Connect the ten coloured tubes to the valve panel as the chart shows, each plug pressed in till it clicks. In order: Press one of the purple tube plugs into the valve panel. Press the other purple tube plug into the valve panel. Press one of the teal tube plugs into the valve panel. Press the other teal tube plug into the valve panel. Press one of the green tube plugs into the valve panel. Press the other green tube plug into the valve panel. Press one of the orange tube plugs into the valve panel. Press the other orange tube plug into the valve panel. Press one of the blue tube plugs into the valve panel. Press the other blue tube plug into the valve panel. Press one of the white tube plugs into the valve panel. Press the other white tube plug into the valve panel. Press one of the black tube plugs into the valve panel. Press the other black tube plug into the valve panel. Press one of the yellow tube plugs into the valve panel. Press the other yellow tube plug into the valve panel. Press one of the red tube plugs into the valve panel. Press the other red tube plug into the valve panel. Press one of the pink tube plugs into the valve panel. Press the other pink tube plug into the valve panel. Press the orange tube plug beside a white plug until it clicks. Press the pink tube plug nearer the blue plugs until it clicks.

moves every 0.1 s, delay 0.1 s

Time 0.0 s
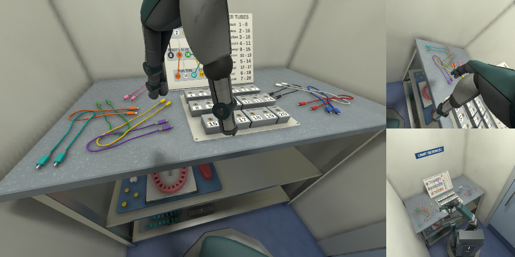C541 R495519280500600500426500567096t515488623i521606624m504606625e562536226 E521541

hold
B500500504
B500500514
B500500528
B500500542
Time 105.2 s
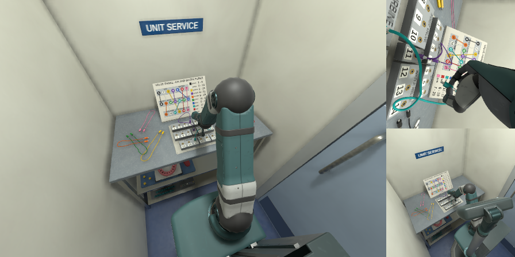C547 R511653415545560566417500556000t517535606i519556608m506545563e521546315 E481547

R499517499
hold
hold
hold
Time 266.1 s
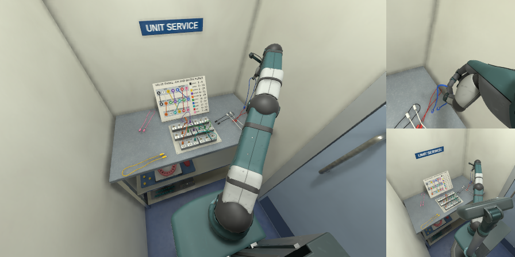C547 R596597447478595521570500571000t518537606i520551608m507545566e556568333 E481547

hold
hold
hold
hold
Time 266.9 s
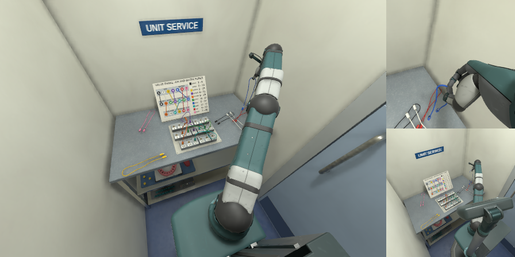C547 R596597447478595521570500571000t518537606i520551608m507545566e556568333 E481547

hold
hold
hold
hold
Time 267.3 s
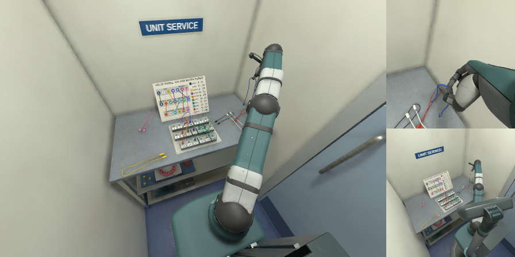C547 R596597447478595521570500571000t518537606i520551608m507545566e556568333 E481547

hold
hold
hold
hold
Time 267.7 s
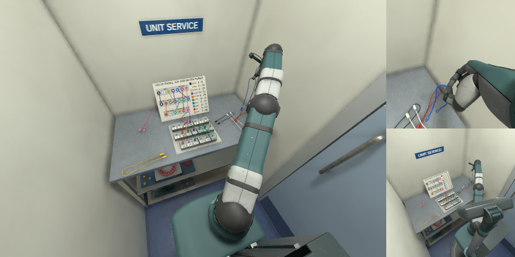C547 R596597447478595521570500571000t518537606i520551608m507545566e556568333 E481547

hold
hold
hold
hold
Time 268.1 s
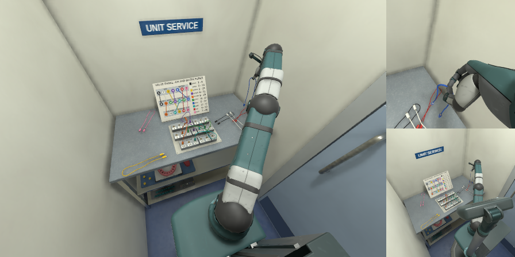C547 R596597447478595521570500571000t518537606i520551608m507545566e556568333 E481547

hold
hold
hold
hold
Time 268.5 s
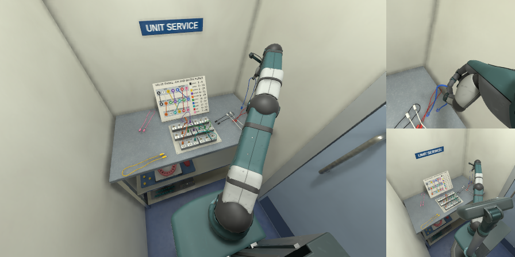C547 R596597447478595521570500571000t518537606i520551608m507545566e556568333 E481547

hold
hold
hold
hold
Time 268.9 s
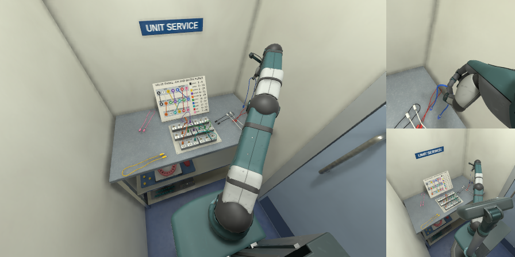C547 R596597447478595521570500571000t518537606i520551608m507545566e556568333 E481547

hold
hold
hold
hold
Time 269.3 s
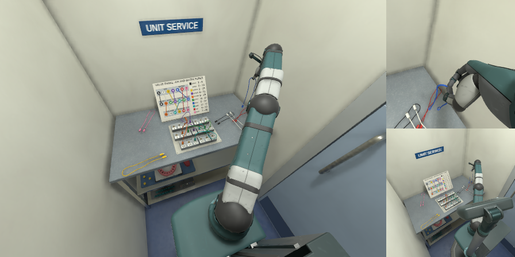C547 R596597447478595521570500571000t518537606i520551608m507545566e556568333 E481547

hold
hold
hold
hold
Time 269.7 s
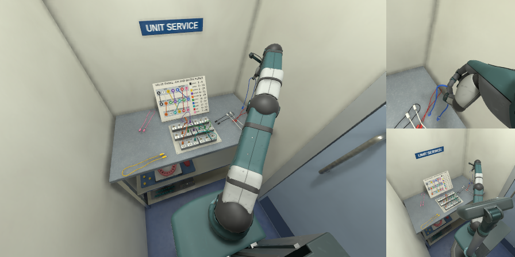C547 R596597447478595521570500571000t518537606i520551608m507545566e556568333 E481547

hold
hold
hold
hold
